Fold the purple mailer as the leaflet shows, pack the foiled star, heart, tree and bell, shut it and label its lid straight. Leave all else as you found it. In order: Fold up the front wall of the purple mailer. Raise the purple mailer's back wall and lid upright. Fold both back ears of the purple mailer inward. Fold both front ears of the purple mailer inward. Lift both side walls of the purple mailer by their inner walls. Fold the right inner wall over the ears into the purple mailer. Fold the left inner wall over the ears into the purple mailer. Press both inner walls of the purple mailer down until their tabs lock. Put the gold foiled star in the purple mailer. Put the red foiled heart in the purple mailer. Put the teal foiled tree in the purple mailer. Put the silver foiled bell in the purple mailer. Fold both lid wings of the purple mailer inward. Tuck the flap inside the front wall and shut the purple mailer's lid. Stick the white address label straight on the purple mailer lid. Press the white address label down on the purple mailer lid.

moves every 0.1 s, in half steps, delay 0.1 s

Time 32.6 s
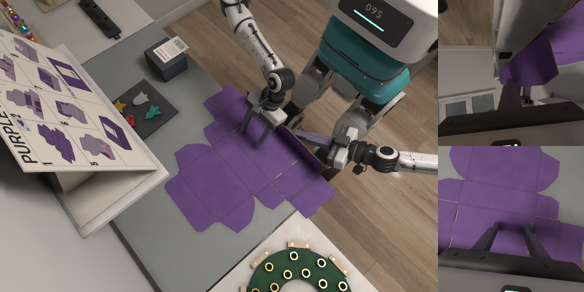C565 R528740367475595479436500577069e513667448 L564726365419534547450500414000e689681319

L482506484498502496500
L470508474495506490500
L473508477
L486506488497500497500
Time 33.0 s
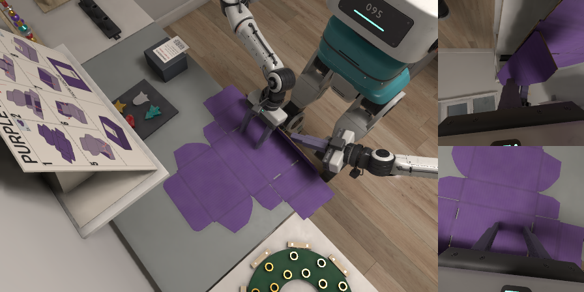C565 R528740367475595479436500577069e513667448 L560727362422539549447500415000e685680318

hold
hold
hold
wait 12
L498502499
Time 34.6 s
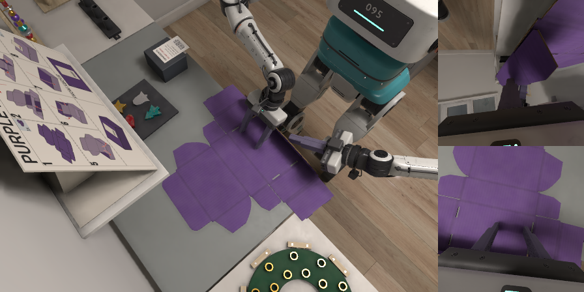C565 R528740367475595479436500577069e513667448 L559727362422539549447500415000e683680317

L510488506503496505500
L525470516507492511500
L529450509505492510500
R502510504 L523438491503496505524
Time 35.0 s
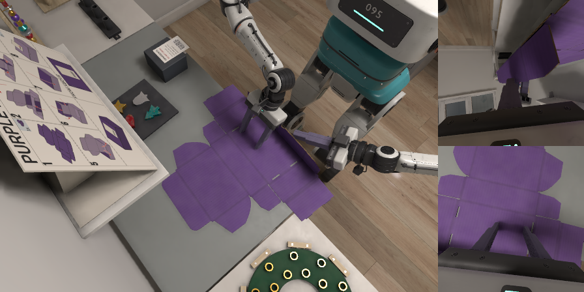C565 R528740367476595479436500577069e513667449 L563722364419535547450500413000e688679318

R511496512504498495500 L511450444513496498500
R522478521506498492500 L505472399525496490540
R530474526508500491500 L499480375530494489540
R541486532512500489500 L491482374532494490540e482504493
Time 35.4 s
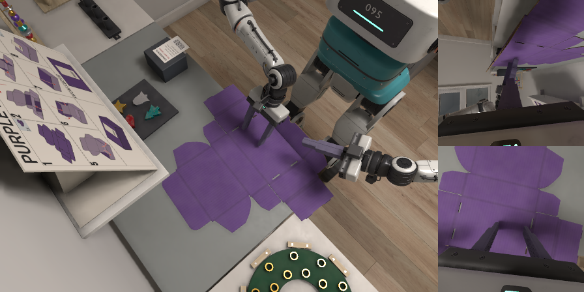C565 R531737370479596482435500576069e512666449 L566713349418532548453513412008e694674319

R541498535510500488500 L469492382533492489540
R538504532509500489500 L444506390532492488540
R533510529508500491500 L423520405532492488540e397556488
R527512521506500492500e500502500 L411528416530492486540e379552494
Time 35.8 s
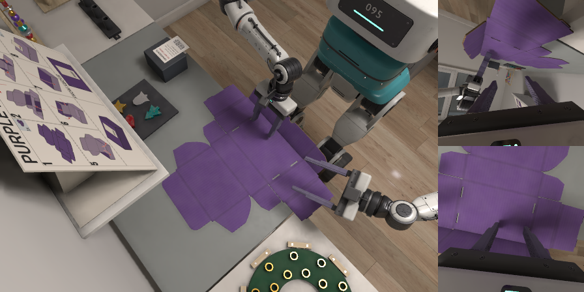C565 R540736377487599489435500576069e512666450 L557712324418527551460538417090e684678316

R518512516 L412530428526492488525e375538501
R512510510503500497500 L421528438522492490500e380526508
R509510511503500497500 L435526450519494490500e390512512
L461516472509496492500e433502508
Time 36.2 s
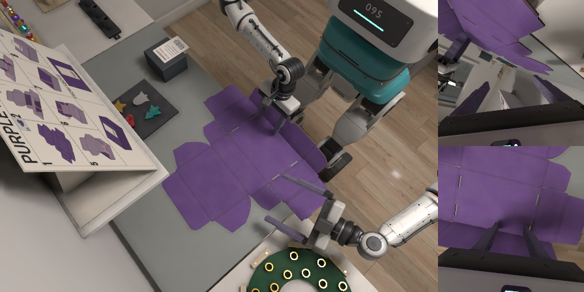C565 R544739380490599492435500576069e512667450 L539717309418522553467557425124e657687317

R502502501 Le482500503
L500504497
hold
hold
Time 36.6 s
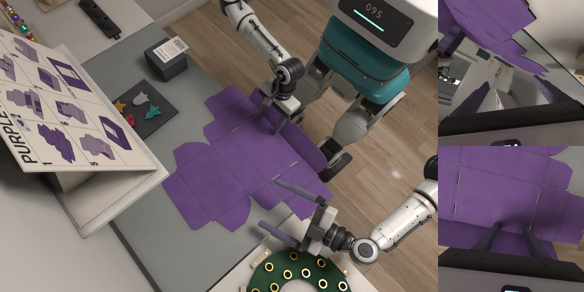C565 R544739381490599492435500576069e512667450 L536718306418523553469560426124e648687318

hold
L500500500
hold
L500502500
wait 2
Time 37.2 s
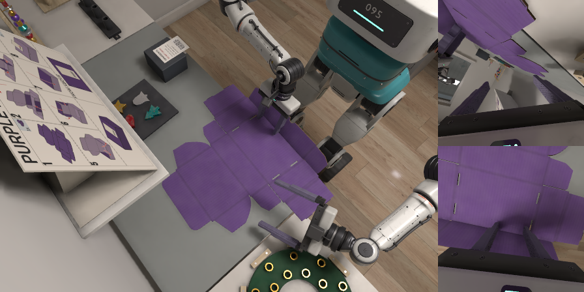C565 R544739381490599492435500576069e512667450 L536718306418523552469560426124e648687318

R500500500499502502500
R500504494494508508500
R499510492488512514500
R501510493485510521500
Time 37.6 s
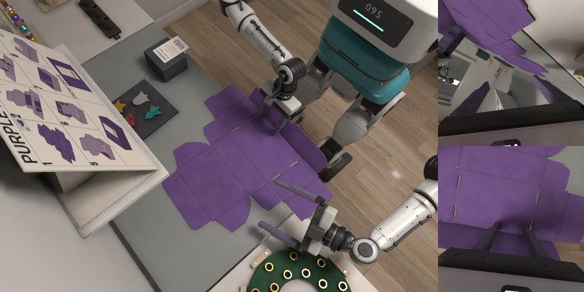C565 R544740380486598489438500579069e512668450 L536718306418523552469560426124e648688318

R500506497482504524500
R500508497481502526500 L500500500
R500508500483500523500 L495502503
R500506500490500515500 L469508515
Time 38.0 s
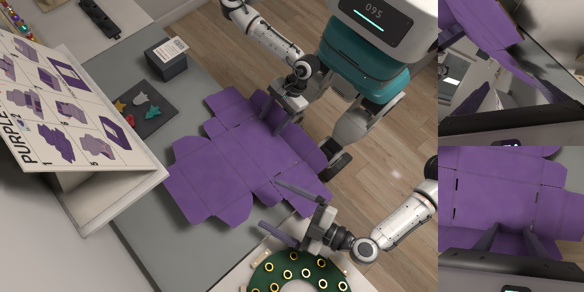C565 R544741379468592477441500581069e513669449 L536718307418523552469559426124e648688318

L439516532500502500500
L422518539498504499500
L422520539498504499500
L425518539498504499500
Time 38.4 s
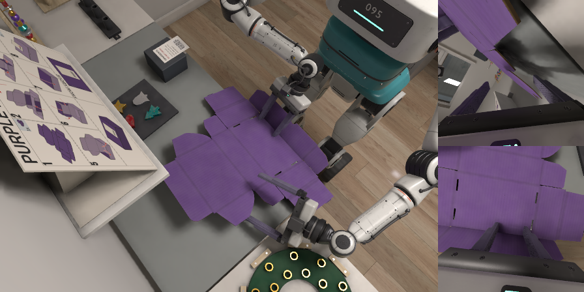C565 R544741379464590474441500581069e514671448 L523721313419524554468559426124e637688321

L429518537498504499500
L455512522
L484506507
L500504494498498499500
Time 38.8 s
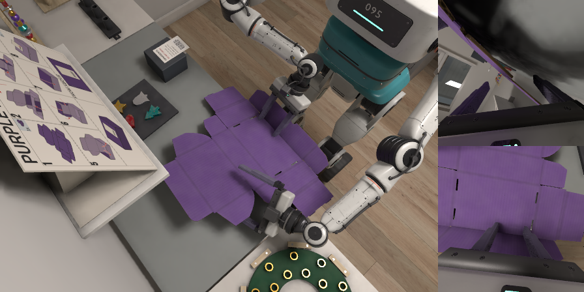C565 R544741379464590474441501581069e514670448 L511724320421524556466559427124e618685329

L500500497
hold
hold
R479480485492500512500 L498504499498498499500
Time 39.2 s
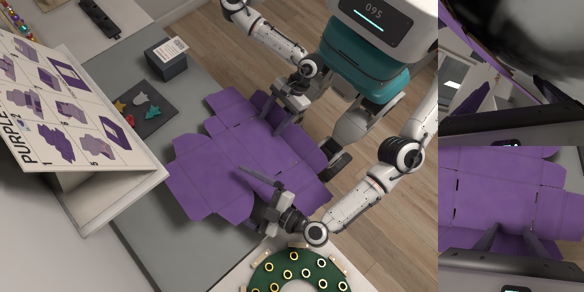C565 R544741379464590474441500581069e514670448 L511724320421525555467559426124e619685329

R456456468485500524500e498474490 L497506500496496499497
R435460453481500528500e498474490 L497506500496496499500
R429480447482500527500e500488494 L499504502496496499500
R447506463487500518500e503504497 L497506500496496499500
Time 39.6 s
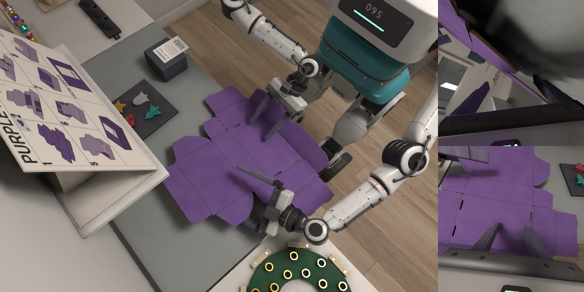C565 R534734372450579464441500581069e513667447 L511725320420527553469557424121e622687328

R476524482492500509500 L497506500496498499497
R492534494 L497504500496496499500
R497534497 L500498500494498500488
R497526500 L516478503492510506500
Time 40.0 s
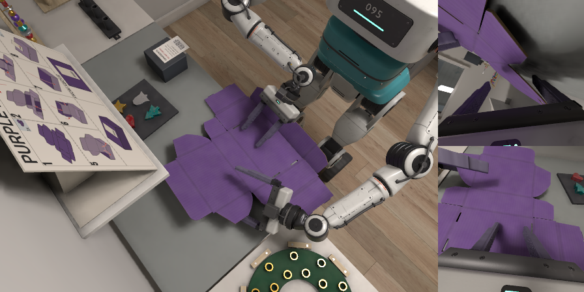C565 R528738368445574460441500581069e514669446 L510726320418529550472555421108e626688327

R499518502 L529456506490524512483
L537444506486528517500e507472480
L539444510486528520485
L541454511487528518500
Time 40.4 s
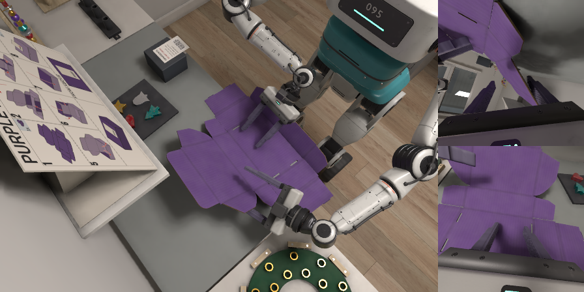C565 R528739368445573460442500581069e515670446 L517717321424526560454544423079e627685324

L538468514489530517487
L538476514489530517500
L538484517487530515486
L541494519484528513500
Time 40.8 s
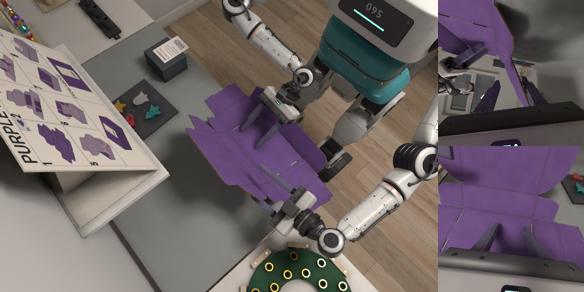C565 R528739368444573460442500581069e515670446 L526710324436523573433530432052e625681323

L543504524480526512488
L544516522475524510500
L541526522472520508496
L534538519471514507500
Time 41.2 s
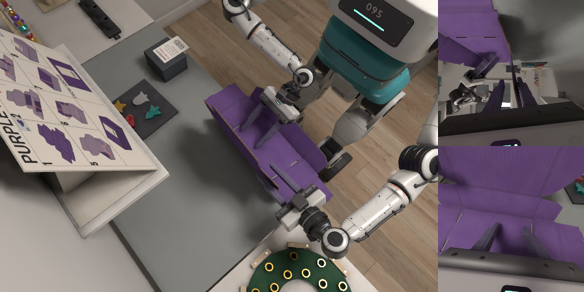C565 R528739368444573460442500581069e515670446 L535711329448531580419512442033e628680321

L528546516468508507496
L524550512466504506500e561506481
L519548508465502504494
L515546507465498507500
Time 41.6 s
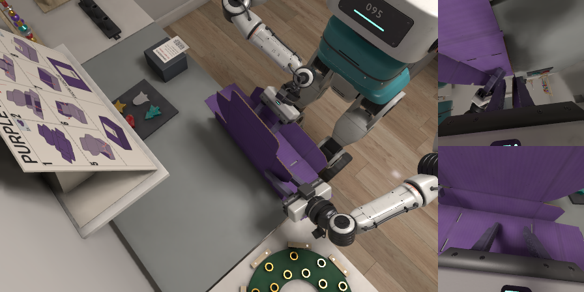C565 R528739368444573460442500581069e514670446 L541720332450547572416494446023e641682317

L512542505467494508492
L509534505468490507500
L506524502472488508493
L503512503481492510500
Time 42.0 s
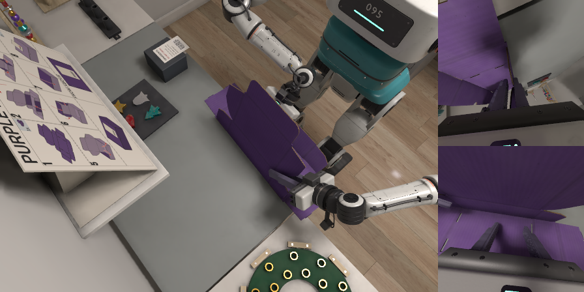C565 R528739368444573460442500581069e514670446 L544727334442560556420474445008e653682315

L502508501491496508495
L498506499495500506492
L498506499495500506500
L498506499
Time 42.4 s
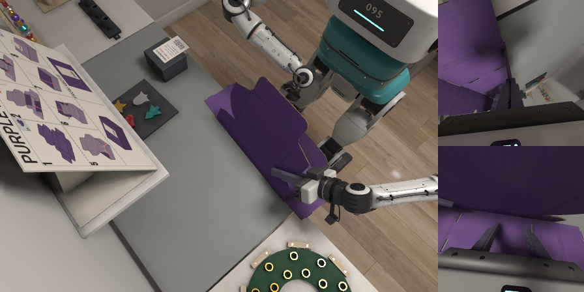C565 R528739368445573460442500581069e514670446 L544728334437560549424464446003e660683314

hold
hold
R479488537501498496493 L500504500
R456460576500498494476e456460594 L502504501
